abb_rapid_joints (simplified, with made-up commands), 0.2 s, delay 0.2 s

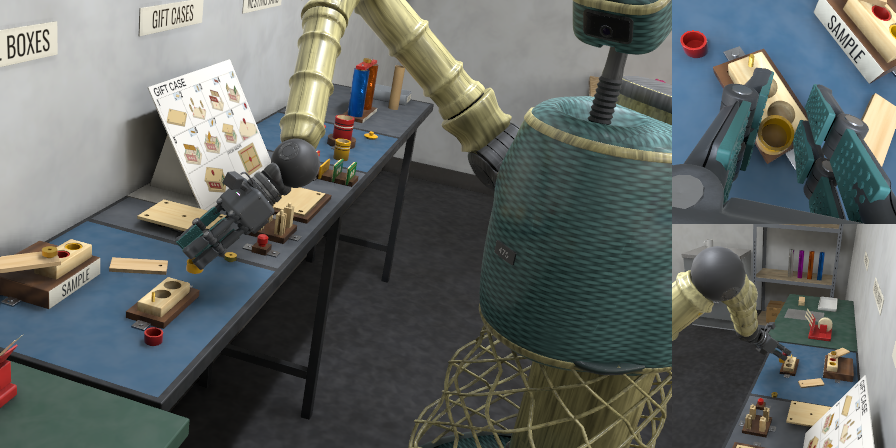R joints 139 25 33 121 49 41 112, 792 -108 901, 76 6 -65, 7 -100 0, 28. Torso joints 469. Base. Camera 1142 1048 1485, -43 -81 -39, -90 42 14
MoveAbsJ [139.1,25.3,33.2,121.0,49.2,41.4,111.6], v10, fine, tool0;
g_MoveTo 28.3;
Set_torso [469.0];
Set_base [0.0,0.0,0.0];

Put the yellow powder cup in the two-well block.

MoveAbsJ [137.1,24.8,33.0,117.7,49.0,39.9,110.5], v150, fine, tool0;
g_MoveTo 22.6;
